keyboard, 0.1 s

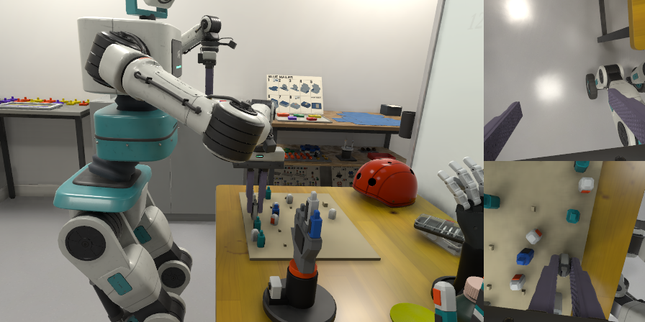R 53 390 853, 0 100 0, -100 0 -9, 17. L -119 157 1349, 0 100 0, 5 0 -100, 128. Base. Camera 432, 1 29 96, 100 -5 0

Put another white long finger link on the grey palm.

R> r5 x17
